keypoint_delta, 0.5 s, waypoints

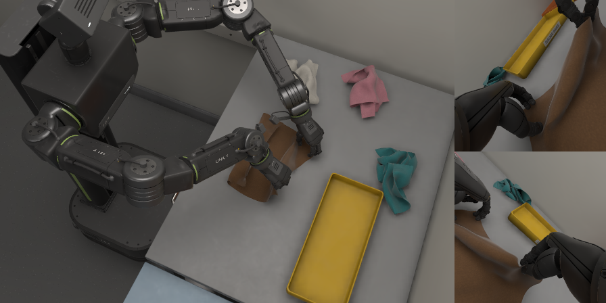R 136 1250 568, 0 100 0, 90 0 -43, 0, tips 12 32 105, 21 40 105, 6 41 106, -8 36 47, -18 35 43. L 233 1306 704, 0 100 0, -68 0 73, 32, tips 13 -17 105, 20 -62 106, 6 -61 105, -8 -34 55, -18 -33 50. Base. Camera 2172, -1 88 47, 100 1 0

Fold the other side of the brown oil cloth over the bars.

R500500500t504533483i494486493m497484490r500500500l500500500 L500506501503500496497500502t500499500i500502500m500501500r500500500l500500500 B500500500
